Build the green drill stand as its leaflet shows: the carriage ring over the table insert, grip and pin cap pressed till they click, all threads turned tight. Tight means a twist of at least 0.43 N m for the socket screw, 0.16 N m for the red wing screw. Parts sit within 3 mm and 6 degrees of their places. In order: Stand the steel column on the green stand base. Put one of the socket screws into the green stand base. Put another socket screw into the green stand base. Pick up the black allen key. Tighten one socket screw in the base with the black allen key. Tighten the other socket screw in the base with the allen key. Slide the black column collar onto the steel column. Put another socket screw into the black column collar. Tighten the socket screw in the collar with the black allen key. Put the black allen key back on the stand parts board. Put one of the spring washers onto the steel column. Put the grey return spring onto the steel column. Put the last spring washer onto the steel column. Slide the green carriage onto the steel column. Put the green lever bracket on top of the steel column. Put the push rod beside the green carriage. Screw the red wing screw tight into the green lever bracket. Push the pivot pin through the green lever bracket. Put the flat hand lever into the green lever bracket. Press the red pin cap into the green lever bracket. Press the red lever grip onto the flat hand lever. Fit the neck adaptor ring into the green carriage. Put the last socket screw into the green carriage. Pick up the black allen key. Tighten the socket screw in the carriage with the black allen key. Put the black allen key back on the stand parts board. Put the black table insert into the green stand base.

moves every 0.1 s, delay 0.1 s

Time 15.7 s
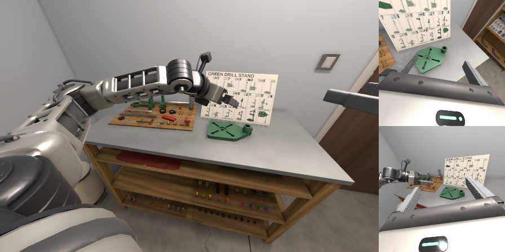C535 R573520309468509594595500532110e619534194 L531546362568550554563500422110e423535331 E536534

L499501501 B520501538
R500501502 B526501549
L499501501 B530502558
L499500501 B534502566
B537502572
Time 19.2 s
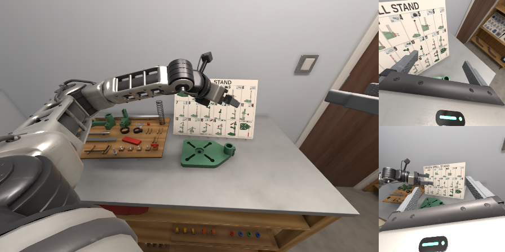C535 R574520309469509595595500531110e620534196 L531546362568550554563500422110e421535329 E536534

B501500435
R500500501 L499500501 B501500441
B501500448
B501500455
B501500463
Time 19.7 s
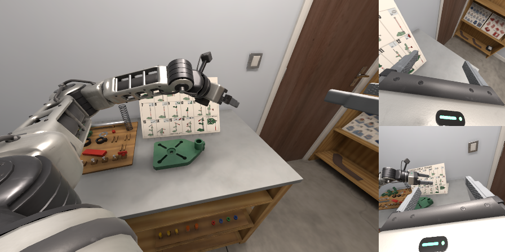C535 R574520309469509595595500531110e620534195 L531546362568550554563500422110e422535330 E536534

R499500500 B500500471
L499500500 B500500480
B500500489
R499500501 L498500500
hold
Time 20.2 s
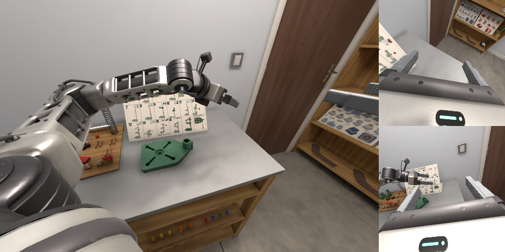C535 R573520309469509595595500531110e619534193 L531546362568550554563500422110e423535331 E536534

hold
hold
hold
E507497
E529488
E561476
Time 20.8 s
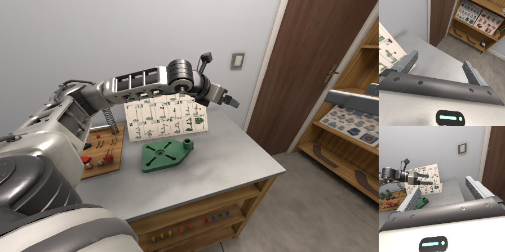C534 R575520308470509595595500530110e619534192 L532546362568550553561500421110e425535332 E537534

E592464
E609457
E607457
E584466
E551480
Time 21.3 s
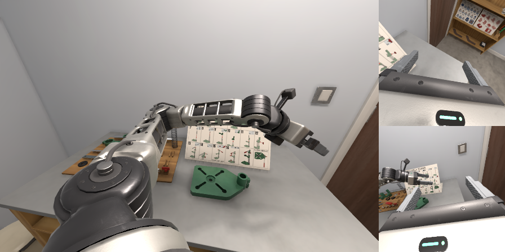C523 R603525262518509598598500482110e587538139 L591550330585550515517500402110e481539354 E565523

hold
hold
hold
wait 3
R500501500 L500501500
R500506500e500506500 L500506500e500506500
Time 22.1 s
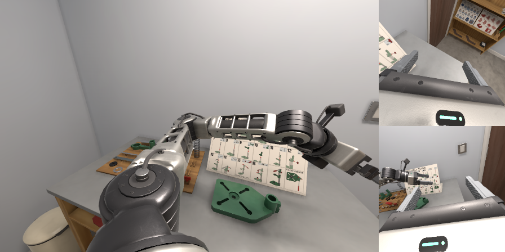C520 R606526249530509595595500470110e576539128 L603551317587550504505500400110e497541355 E572520

R500515500e500515500 L500515500e500515500
R500522500e500521500 L500522500e500521500
R500526500e500524500 L500525500e499523500
R500525500e500523500 L500525500e499523500
R500521500e500520500 L500522500e500521500
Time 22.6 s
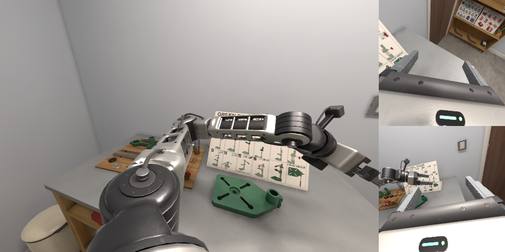C520 R606527249530509595595500470110e575541128 L603553317586550504505500400110e497542355 E572520

R500517500e500518500 L500517500e500518500
R500511500e501515501 L500511500e501515500
hold
hold
hold
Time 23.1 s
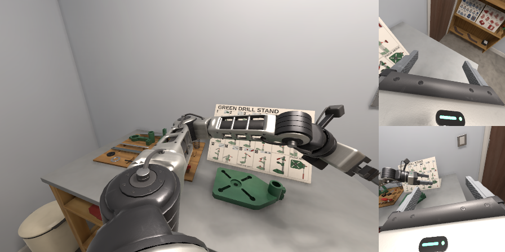C520 R606526249530509595595500470110e576540128 L603552317587550504505500400110e497541355 E572520

hold
R500501500
L495504507500500500460
L486512522500500500460
L476518534501500501460
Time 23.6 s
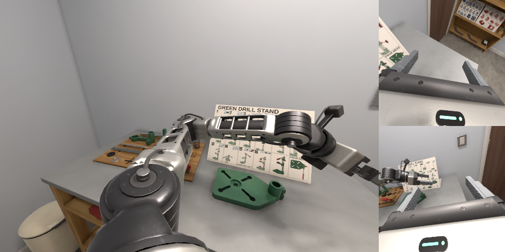C520 R606526249530509595595500470110e576540128 L602553318587550504505500400099e496541355 E572520

L468520539501500502470
L464518538501500502500
L462516538501500502500
L460514537502500503500
L458513536503500504500e453495487
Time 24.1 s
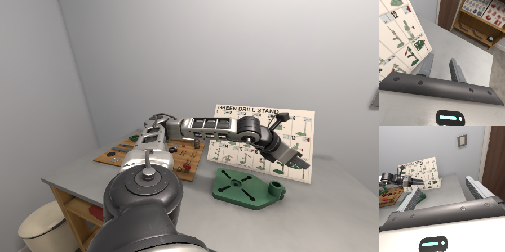C520 R606526249530509595595500470110e576540128 L585562338585552505505502400040e469540355 E572520

L457512534503500505500
L456511534503499506500
L455510534504499508500
L455510534505500509500
L454509534505500510500
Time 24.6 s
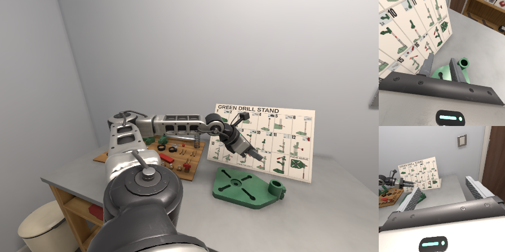C520 R606525249530509595595500470110e576540128 L559568359579561510505509401040e443535343 E572520

L453509533506500511500e478497483
L453508533506499511500e480500484
L453508533506499512500
L452508534506500514500
L452507534506500515500
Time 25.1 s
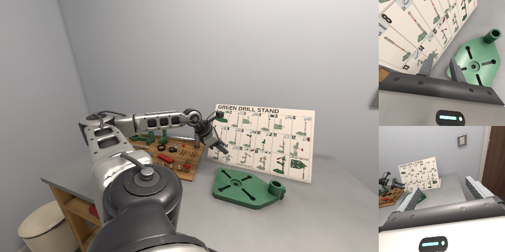C520 R606526249530509595595500470110e576540128 L536572375566573517504520402040e434534336 E572520

L452506534506499515500
L452507534506499516500e496495495
L452506534505500516500e499496498
L452506535504500517500e502495501
L454505536504500517500e506494505
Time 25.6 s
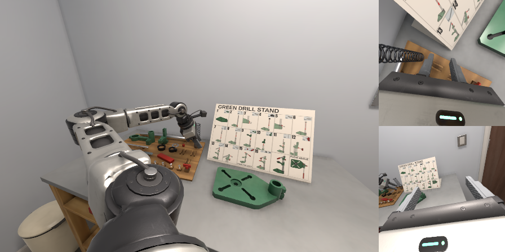C520 R606525249530509595595500470110e576540128 L508576395541587526496530405040e431530333 E572520

L457504539503500518500e512495511
L460503542502500518500
L464504546501500519500
L469504549501501519500
L474504550500501519500
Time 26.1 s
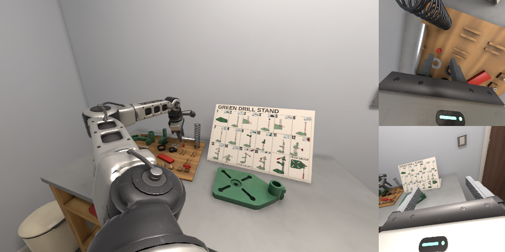C520 R606526249530509595595500470110e576540128 L487578415514595529486531406040e439529340 E572520

L479505546499501519500
L485506538499501518500
L490507526499501515500
L495506514499501510500
hold
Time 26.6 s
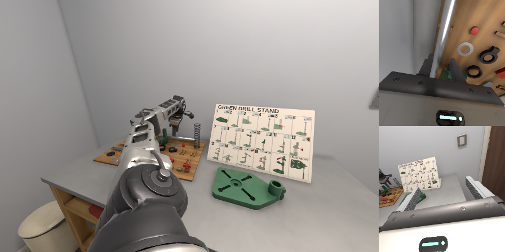C520 R606526249530509595595500470110e576540128 L477581436484595526475522406040e464538353 E572520

L501500503
hold
hold
hold
hold
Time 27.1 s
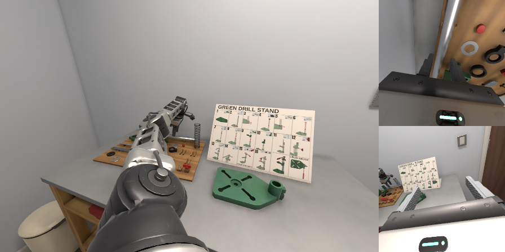C520 R606526249530509595595500470110e576540128 L477581438481595526473521406040e469540354 E572520

L499510504500500501500
L499519507
L500520507
L498515505
L498513504
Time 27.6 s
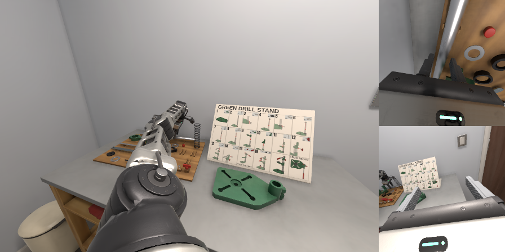C520 R606526249530509595595500470110e576540128 L476589441480594526473520406040e474543355 E572520

L498511503
L499507502
hold
hold
hold
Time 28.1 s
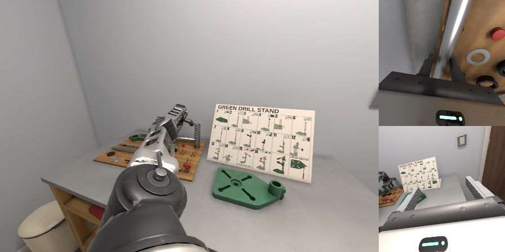C520 R606526249530509595595500470110e576540128 L475592441480594526473521406040e476543356 E572520

L499499500500500500460
hold
L500500500
hold
L501495500
L501485501
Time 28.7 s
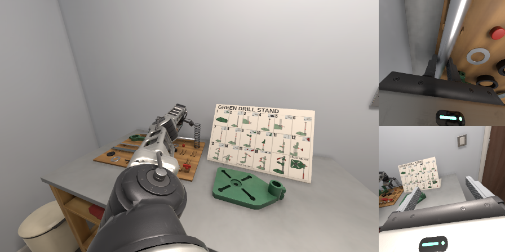C520 R606526249530509595595500470110e576540128 L475592441480594526473520406024e476543356 E572520

L499474502502500498500
L499469503504499495500
L495461505507499492500
L492453506509500488500
L491449501511500486500
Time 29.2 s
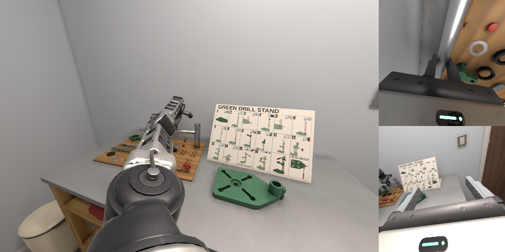C520 R606526249530509595595500470110e576540128 L475578443487594531476527407024e473539355 E572520

L494449491511500486500e449490485
L501452480510502487500
L511460469510503487500
L519467463509505487500
L526473459508506487500
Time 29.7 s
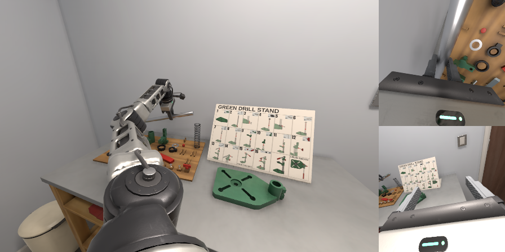C520 R606526249530509595595500470110e576540128 L475551434514585550485552416024e442534343 E572520

L530476458507507487500e470510477
L533478457506508488500e479512483
L534479457504510489500e485512487
L534480456503512490500
L534480456501513490500
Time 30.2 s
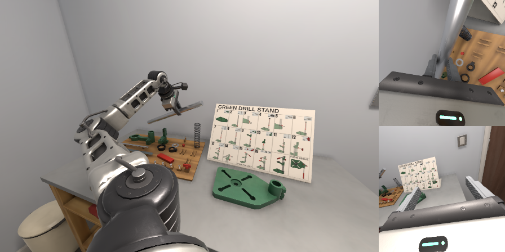C520 R606526249530509595595500470110e576540128 L491539411540573555487564424024e431540334 E572520

L535480455498513490500
L536482455496514491500e504506504
L535483455494515492500e509505509
R500500500 L535484455491516493500
L534485457490515494500
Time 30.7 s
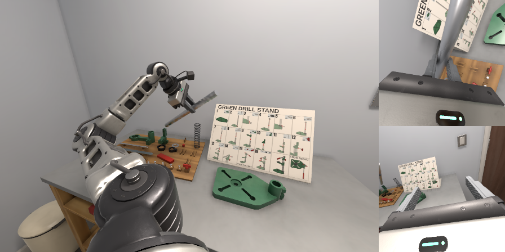C520 R606526249530509595595500470110e576540128 L509529387564568537479562424024e433542335 E572520

L533486459489514494500
L531487460488514494500
L531488462487513494500
L531489463486512495500
L533490465486512495500
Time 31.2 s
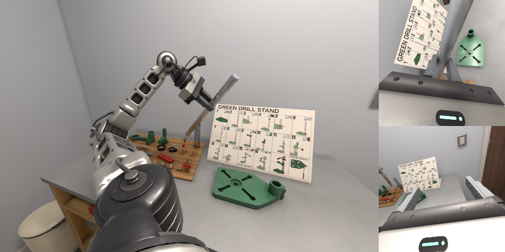C520 R606526249530509595595500470110e576540128 L525523366577564504465547419024e441540342 E572520

L535491467486511495500e521499515
L538492469485510495500e523498514
L540492469485510495500e523497513
L541493470484509495500e524496512
L542493471484508495500
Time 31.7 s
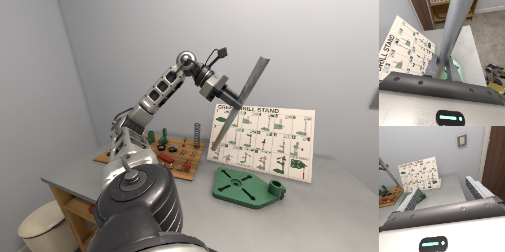C520 R606526249530509595595500470110e576540128 L543519350579555474453529417024e450539348 E572520

L544494472484508495500
L547494474484508495500
L545497479484507495500
L538501486485506495500
L527502493488504496500
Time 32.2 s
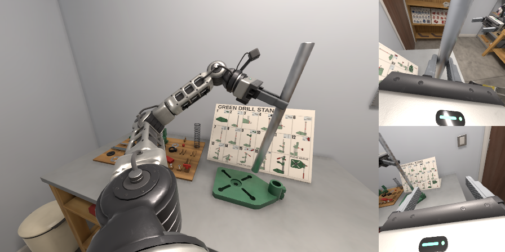C520 R606526249530509595595500470110e576540128 L569516334577534446441506419024e468537354 E572520

L514501497493502498500
L505500499
hold
hold
hold
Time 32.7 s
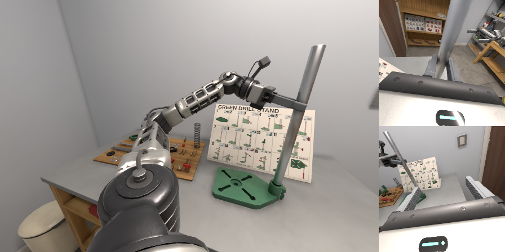C520 R606526249530509595595500470110e576540128 L575517333576527441439500421024e471538355 E572520

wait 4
L499500499
L499502498
L499504499
L499504500
L500505500
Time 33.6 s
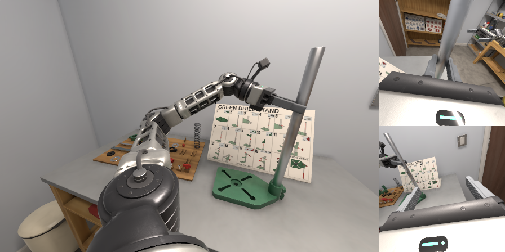C520 R606526249530509595595500470110e576540128 L575518333576526441439500421024e470538355 E572520

L500505499
hold
hold
L500500500499500500500
hold
hold
